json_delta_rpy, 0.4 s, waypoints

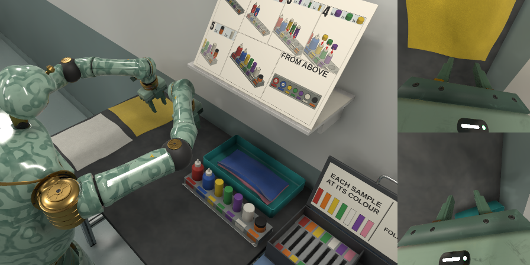R 676 -110 91, 24 0 -97, 97 0 24, 46. L 677 102 92, 25 1 -97, 97 0 25, 46. Base. Camera 2 -861 962, 52 55 -66, 73 -68 0

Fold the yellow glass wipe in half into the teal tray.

{"right": {"position": {"x": -0.2, "y": 0.1, "z": 0.5}, "rotation": {"roll": 0.3, "pitch": -0.3, "yaw": 0.0}}, "left": {"position": {"x": -0.1, "y": 0.0, "z": 0.1}}, "base": {"forward": 1.1, "left": 108.7, "turn_left": 0.0}}
